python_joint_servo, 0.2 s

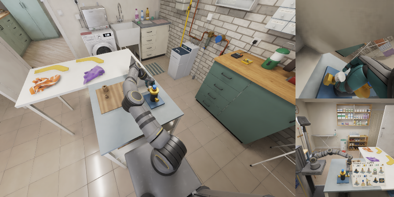R joints -20 71 -67 55 23 82 88, 558 -167 113, -4 0 -100, -38 -92 1, 20, tips 13 16 104, 13 62 105, 5 36 62. Torso joints 576. Base. Head -26 50. Camera 10 125 694, 58 -28 -77, -44 -90 0
arm.servo_j([-0.355, 1.239, -1.162, 0.952, 0.398, 1.439, 1.540])
arm.gripper.move(0.020)
arm.move_thumb(0.013, 0.016, 0.104)
arm.move_index(0.013, 0.062, 0.105)
arm.move_middle(0.005, 0.036, 0.062)
torso.move(0.576)
base.move(0.000, 0.000, 0.000)
head.move(-0.454, 0.872)

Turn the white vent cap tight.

arm.servo_j([-0.422, 1.136, -1.185, 1.064, 0.356, 1.352, 1.399])
arm.gripper.move(0.024)
arm.move_thumb(0.013, 0.013, 0.104)
arm.move_index(0.013, 0.064, 0.105)
head.move(-0.452, 0.872)
